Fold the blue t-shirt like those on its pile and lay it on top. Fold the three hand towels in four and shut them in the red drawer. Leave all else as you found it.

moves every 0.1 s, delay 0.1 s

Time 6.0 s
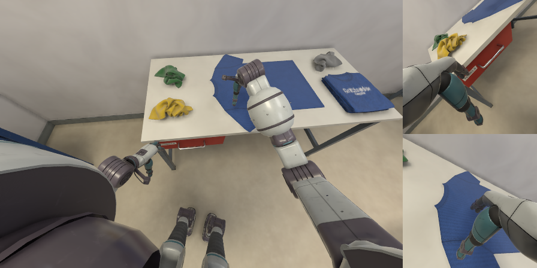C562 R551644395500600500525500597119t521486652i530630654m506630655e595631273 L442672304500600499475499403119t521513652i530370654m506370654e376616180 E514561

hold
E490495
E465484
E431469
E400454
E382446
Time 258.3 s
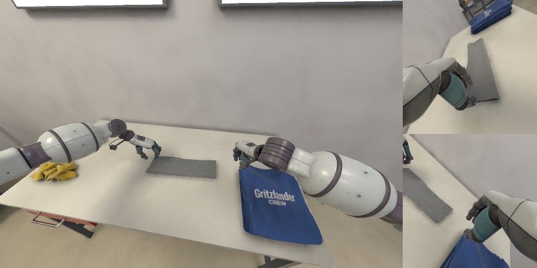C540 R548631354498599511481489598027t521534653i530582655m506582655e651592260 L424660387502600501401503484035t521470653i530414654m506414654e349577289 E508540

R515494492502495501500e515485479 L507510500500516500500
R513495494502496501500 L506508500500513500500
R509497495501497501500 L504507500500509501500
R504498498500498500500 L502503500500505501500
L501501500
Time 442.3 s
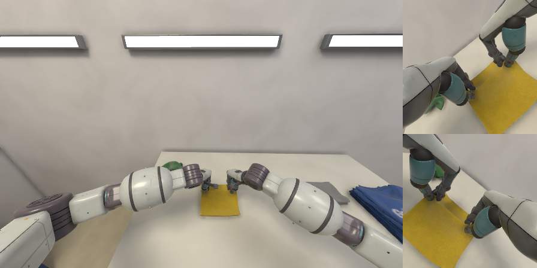C530 R542659377495600502477497597001t521544654i530565656m505566654e638614273 L507660378506600502474503403000t521456653i531438655m507438653e389604307 E500530

R507472502 L504472502e501489507
R508471503502500499500 L505472503501500500500e503489508
R509474503 L506473503501500500500e504489508
R511479504501500500500 L507479503501500500500e506491508
R512481505501500500500 L508482505502500500500
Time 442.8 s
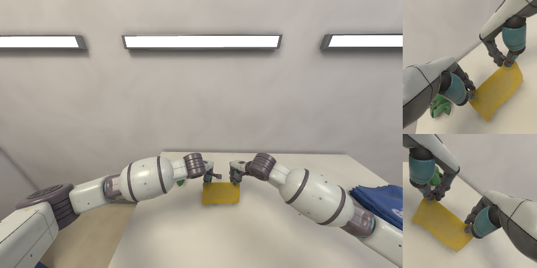C530 R546645379495600505477494597001t522544654i530565656m505566654e641609275 L510645379506600504474506404000t521456653i531438655m507438653e390599311 E500530

R513488504501500499500 L509488505
R514492504502500499500 L511492504501500501500
R517494504 L514495505502500501500
R520495505502500500500 L516495505
R523496506 L519496505502500500500
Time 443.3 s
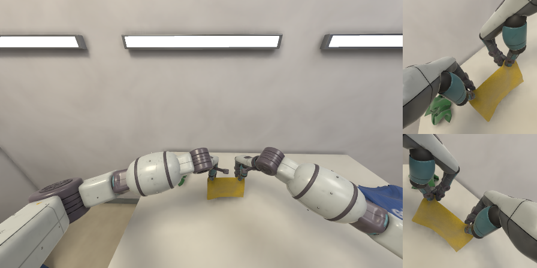C530 R552639381495600508477491597001t522544654i530565656m505566655e645605274 L516640382505600507474509404000t521456653i531438655m507438653e396597315 E500530

R526497505502500500500 L522497506502500500500
R528497506e514486489 L525498506502500500500e522499511
R530498506502500499500e514485489 L527497506502500500500
R532498507 L528498507502500500500
R533500507502500500500 L529500507
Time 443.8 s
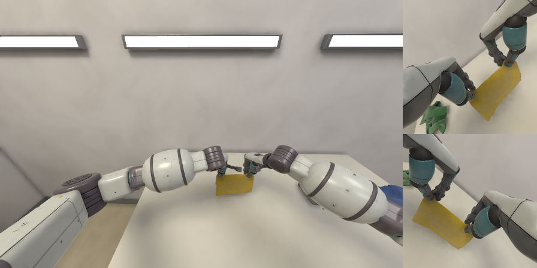C530 R565637385495599511477488597001t522544654i530565656m505566655e651599268 L530638385506599511475512404000t521456653i531437655m507438654e407597321 E500530

R528499506 L525500506502500500500
R522500504 L518500504
R512500502 L509501502
R505500501
hold
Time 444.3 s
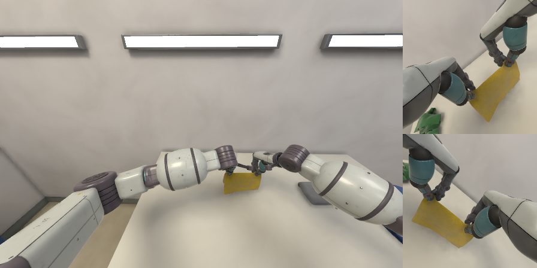C530 R575637387494599513477486596001t522544654i530565656m505566654e655595264 L540637388506599512475513404000t521456653i531437655m507438654e418598324 E500530

hold
hold
hold
R502500500
hold
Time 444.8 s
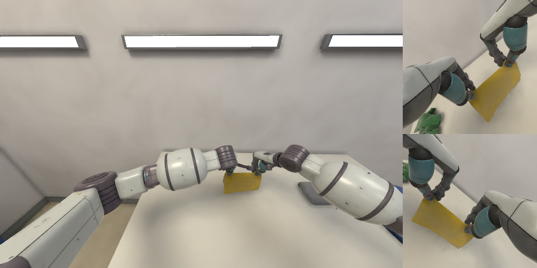C530 R576637387495599513477486596001t522544654i530565656m505566654e655595264 L540637388506599513475514404000t521456653i531437655m507438654e418599324 E500530

hold
hold
hold
hold
hold
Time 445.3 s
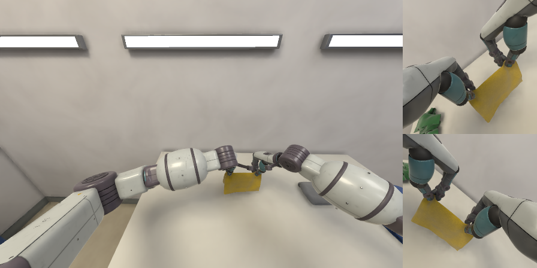C530 R576637387495599513477486596001t522544654i530565656m505566654e655595264 L540637388506599513475514404000t521456653i531437655m507438654e418599324 E500530

hold
hold
hold
hold
hold
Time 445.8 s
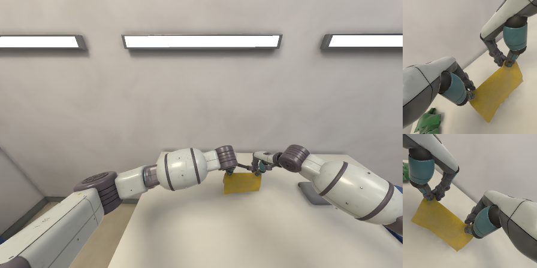C530 R576637387495599513477486596001t522544654i530565656m505566654e655595264 L540637388506599513475514404000t521456653i531437655m507438654e418599324 E500530

hold
hold
hold
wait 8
R507500501502500499500 L504501500502500501500
R514500502505500499500 L511501501504500501500e508499503
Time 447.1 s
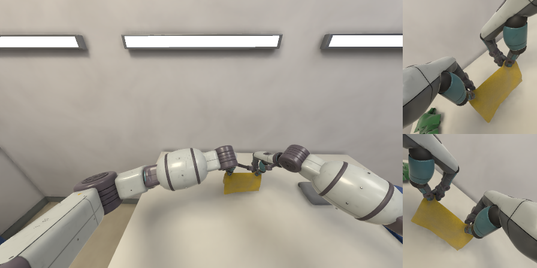C530 R576637387495599513477486596001t522544654i530565656m505566654e655595264 L540637388506599513475514404000t521456653i531437655m507438654e418599324 E500530

R522501502507500500500 L518501502507500500500e514501503
R527501503509500500500 L523501503509500500500e518504502
R529500503510500499500 L526502503510500500500e521505502
R529502503510500499500 L526502503510500500500m500511494
R528502503510500500500 L525502503510500500500
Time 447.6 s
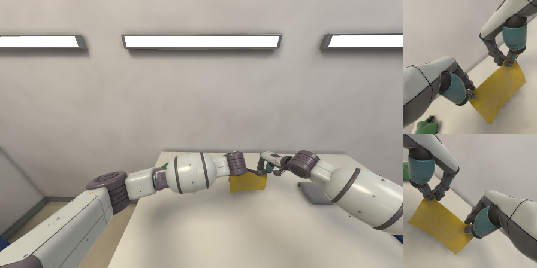C530 R586637389495597526477474594001t522544654i530565656m505566655e660591256 L550638389506597525475526407000t521456653i531437655m507438654e426600325 E500530

R529502503510500500500 L525503502510501500500
R529502502510500499500 L526502501510501500500e522505501
R529502501510501499500 L526502501510500500500e523504501
R529502501511501500500 L525503502511500500500e524505499
R529502501512500500500 L525503501512500500500e524507497
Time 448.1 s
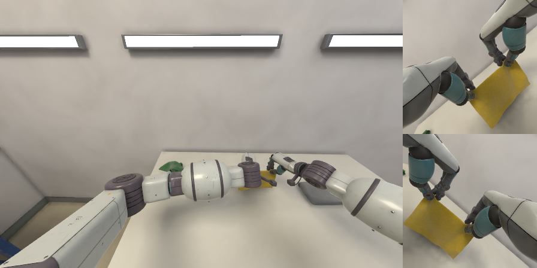C530 R600638391495591542477458588001t522545654i530565656m505566654e664588245 L564638391506591542474542413000t521455653i531437655m505438654e439603326 E500530

R528503500512500499500 L525504500512500500500e524507497
R528505499513500499500 L525505499513500500500e525508496
R528506500513500499500 L526505499513500500500t505465485e526508495
R528506499513500499500 L525505499513500500500e526507495
R523505499511501499500m501488494 L520505499511500500500e521506496
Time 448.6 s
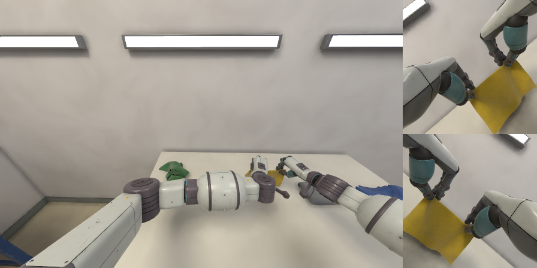C530 R614639392495579561477440576000t522545654i530565656m505566654e663595233 L578639392506580560475560424000t521455653i531437655m505437654e452606324 E500530

R517504499508501500500 L514504499508500500500i497527487m502512494e515504497
R510501500 L507501500505500500500
R504500500
hold
hold
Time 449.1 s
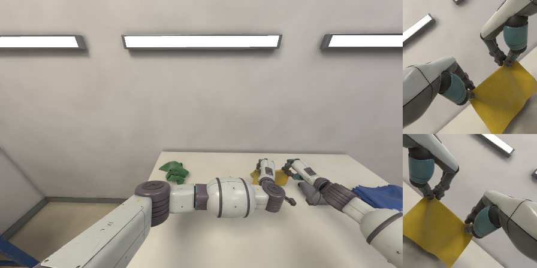C530 R621640392495571570477431569000t522545654i530565656m505565654e659606227 L585640393506572570475569432000t521454653i531437655m506437655e459608323 E500530

hold
L499501500500500500500
hold
R501500500500500499500 L499500500
hold
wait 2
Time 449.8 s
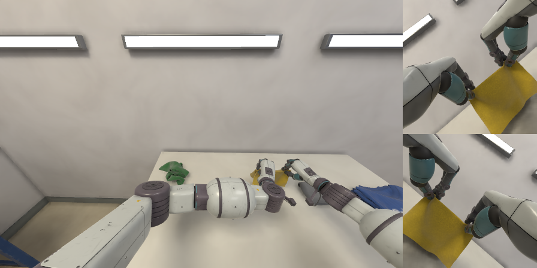C530 R621640392496572570477431569000t522545654i530565656m505565654e659606227 L585640392506571570475569432000t521454653i531437655m507437655e460608322 E500530

R502502497 L499503496
R502504493 L499506493
R501508488 L499509488
R501510486 L499510485
R501512485 L499512484
R501513485 L498513486e499506496
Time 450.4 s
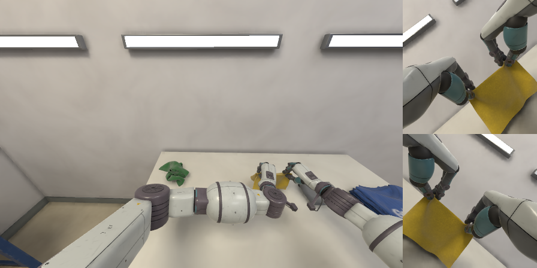C530 R621643387496572570477431569000t522545654i530565656m505565654e658608222 L585643388506572570475569432000t521454653i531437655m507437655e459611321 E500530

R501514485 L498514486e499506496
R501514486 L499515486e500508495
R501515486 L499516486e500510494
R501514487 L499514487e500509494
R501514487 L499515487e500508494
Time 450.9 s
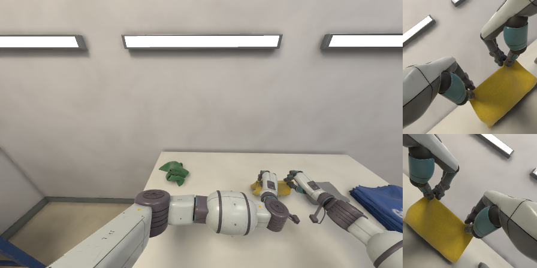C530 R621650380496572570477431569000t522545654i530565656m505565654e655613214 L585651380506571570475569432000t521454653i531437655m507437655e459615318 E500530

R501515487 L499516487e500509494
R501516488 L499516487e500509494
R501516488 L499516488e500509494
R501516488 L499516488e500508493
R501517488 L499518488e501509493
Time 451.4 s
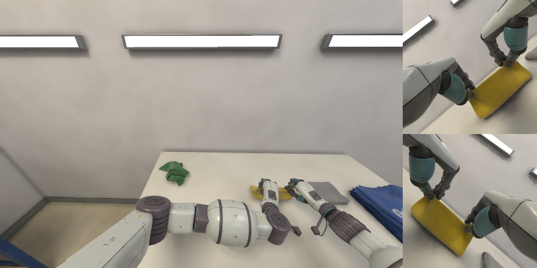C530 R621658373496571570477431569000t522545654i530565656m505565654e651618207 L585658374506571570475569432000t521454653i531437655m507437655e459619315 E500530

R501516489t504539483 L499517489e501508493
R501517489 L499517489e501509493
R501516490 L499516489e501508493
R501517490 L499518489e501508493
R501514492 L499514492
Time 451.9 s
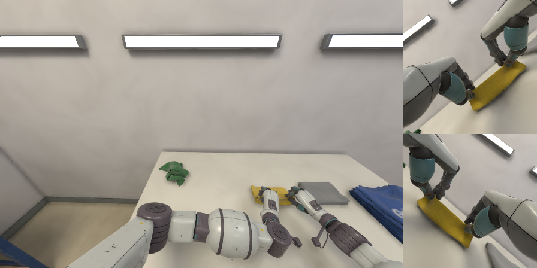C530 R620667367496571570477431569000t522545654i530565656m505565654e646623202 L584667368506571570475569432000t521454653i531437655m507437655e460624311 E500530

R501511495 L499511494
R501505498
hold
R502500500
hold
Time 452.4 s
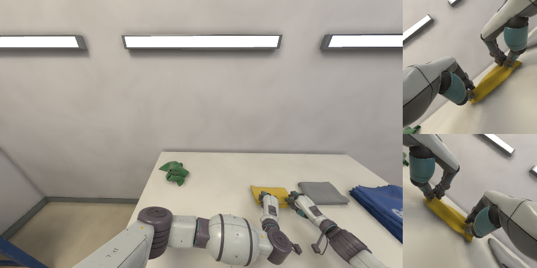C530 R620671365496571570477431569000t522545654i530565656m505565654e644625199 L584671365506571570475569432000t521454653i531437655m507437655e461626309 E500530

hold
R501498497 L499499497
R501495493 L499496493
R501493489 L499494488
R501493485 L499493485
R501495483 L499495483e499501499
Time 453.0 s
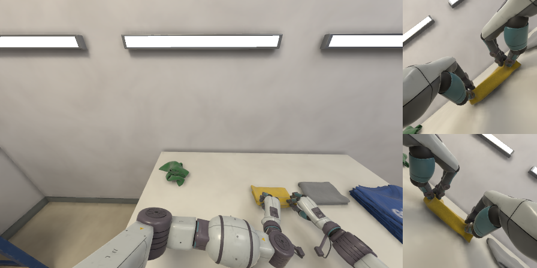C530 R620669361496571570477431569000t522545654i530565656m505565654e645624196 L584669361506571570475569432000t521454653i531437655m507437655e460627309 E500530

R501498483 L499498483e500502499
R501501483 L499501482e500504497
R501503483 L499504482e500506495
R501502485 L499503485e501505495
R501503489 L499503489e501504496
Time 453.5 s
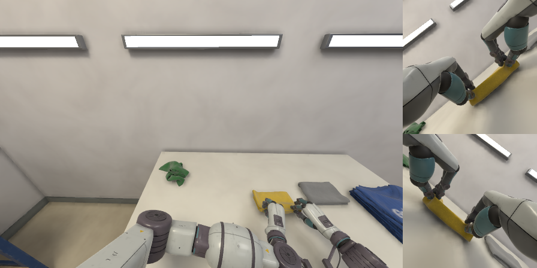C530 R620669352496571570477431569000t522545654i530565656m505565654e643622187 L584669352506571570475569432000t521454653i531437655m507437655e460628307 E500530

R501502494 L499502494
hold
hold
hold
R502503498 L499503497
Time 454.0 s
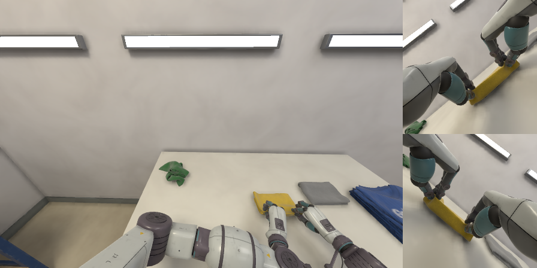C530 R620669349496571570477431569000t522545654i530565656m505565654e642622184 L584670350506571570475569432000t521454653i531437655m507437655e460630306 E500530

R502505496 L499506495
R501506494 L499507494
R501505494 L499506494
hold
hold
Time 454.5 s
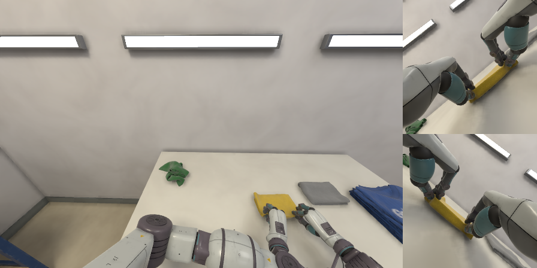C530 R620671347496571570477431569000t522545654i530565656m505565654e641623183 L584672348506571570475569432000t521454653i531437655m507437655e460631305 E500530

hold
Rt504535485i498475489m501491495 Lt504469487i497523489m500510494
Rt501518493i500494497m501501498 Lt502485494i499504498m500499497
Rt499497498i499509499m501512500 Lt501504499i499490499m500487499
R501501500t498490499i498514499m501516501 L500501499t500511501i498486500m500485500
Rt499487500i499515498m500514501 Lt500514502i498481500m500485501
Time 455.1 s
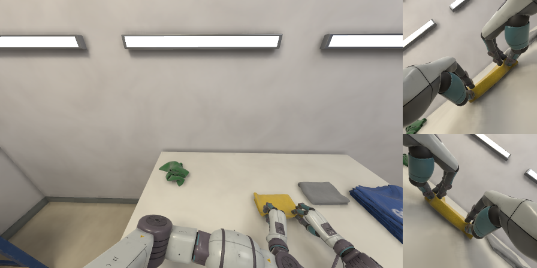C530 R620672347496571570477431569006t522545652i530571656m506572653e641623182 L584672348506571570475569432005t522455652i531430655m506429653e460631305 E500530

Rt500489501i499510499m500507501 Li499489499m500492501
Rt500497501i500503500m500501501 Lt500503500i500497499m500498500
Ri500498500m500499500 Lt500499500i501503499
L500500500m500501500
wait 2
R500499494 L500499495499500500500
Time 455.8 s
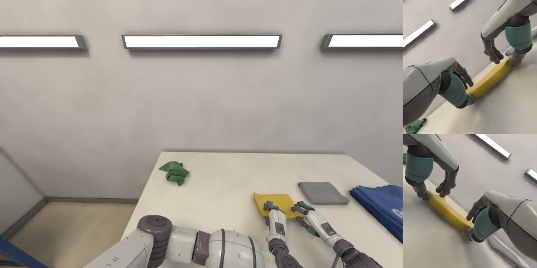C530 R621672347496571570477431569025t521535654i530581654m506581654e641623182 L584672348506571570474569432025t521465654i530419654m506419654e460631305 E500530

R500499489499500500500 L499499489e500501499
R500497484498500500500 L499497484498500500500e500502499
R502494483497500500500 L499494482497500500500e499502498
R503492487495500500500 L497492487495500500500
R503489492493500500500 L497489493493500500500
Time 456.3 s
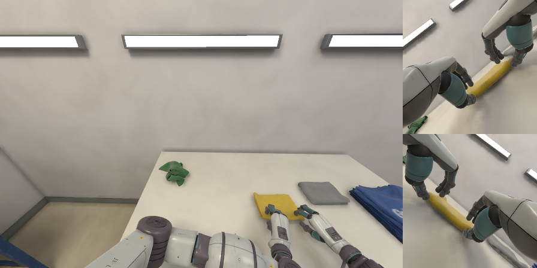C530 R621670341496573568477433571025t521535654i530581654m506581654e642618177 L583671341506574567474566430025t521465654i530419654m506419654e460632304 E500530

R504486496492500500500 L495487496492500500500
R506484497491500500500 L494483498491500500500
R508479498491500500500 L492479499491500501500e493494507
R508477499491500500500 L492476499492499501500e494492508
R507480500492500500500 L493480500493499500500e494494506
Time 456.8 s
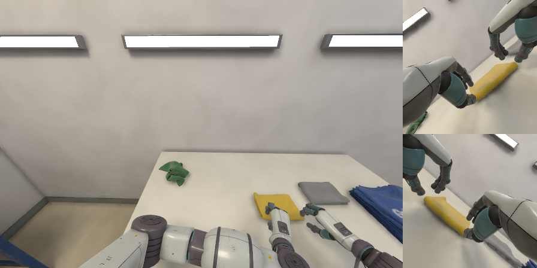C530 R624663337496582556477444580025t521535654i530581654m506581654e657597181 L581663338506583556474555421025t521465654i530419654m506419654e456631306 E500530

R504485501495500500500 L495485501494500500500e495496504
R503492501497500500500 L497492501e497498503
L499496500
hold
hold
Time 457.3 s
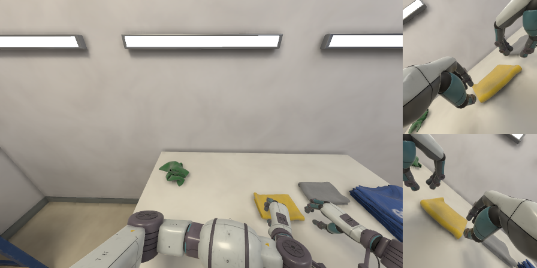C530 R626656337496587549477452584025t521535654i530581654m506581654e665581186 L578657338506587549474548416025t521465654i530419654m506419654e454629308 E500530

hold
hold
hold
hold
Re497506497
hold
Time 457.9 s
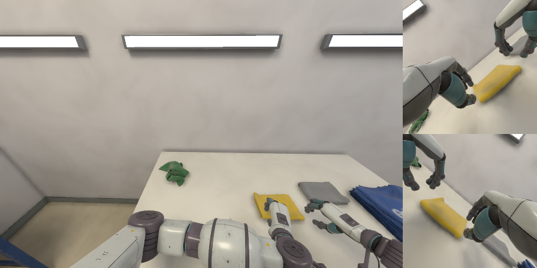C530 R626656337496587549477451584025t521535654i530581654m506581654e664581186 L578657338506587549474549416025t521465654i530419654m506419654e454629308 E500530

Re496509496
hold
Re496508496
hold
Re495510496
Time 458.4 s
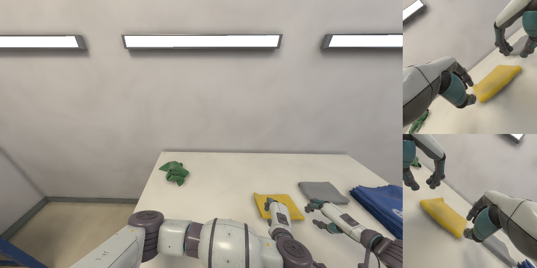C530 R626656337496587549477451584025t521535654i530581654m506581654e663586184 L578656338506587549474549417025t521465654i530419654m506419654e454629308 E500530

hold
Re495510495
Re494511495
Re494511495
Re494511495
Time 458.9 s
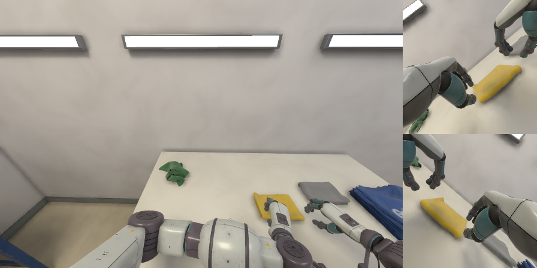C530 R626656337496587549477451584025t521535654i530581654m506581654e660591182 L578656338506587549474549416025t521465654i530419654m506419654e454629308 E500530

Re493513495
Re492514495
Re491515495
Re489518494
Re488519494
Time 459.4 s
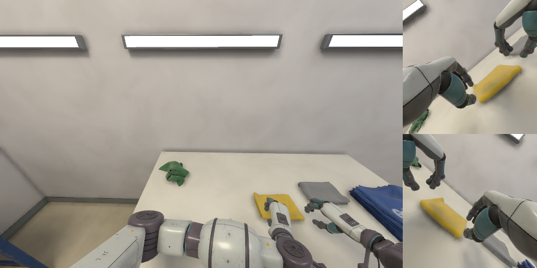C530 R626656337496587549477451584025t521535654i530581654m506581654e656598180 L578656338506587549474549416025t521465654i530419654m506419654e454629308 E500530

Re486522494
Re483525494
Re481527495
Re479528496
Re476531496
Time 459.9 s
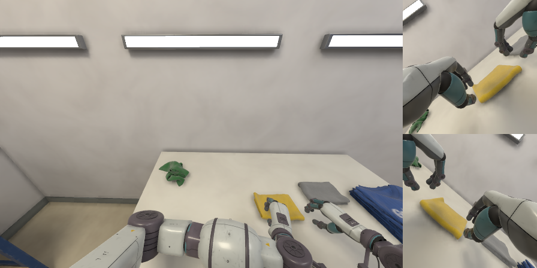C530 R626656337496587549477451584025t521535654i530581654m506581654e648610177 L578656338506587549474549416025t521465654i530419654m506419654e454629308 E500530

R499500500e473533498
Re471534500
R499497501499499500500t500497499i500504500m500504500e482522503 L495497502t500504500i500496500m500496500
R500494502498498501500t500494499i500506500m500506500e500504506 L487492505498500499500t500506500i500494500m500494500
R499488505497496501500t500495500e515489510 L477485510496500499500
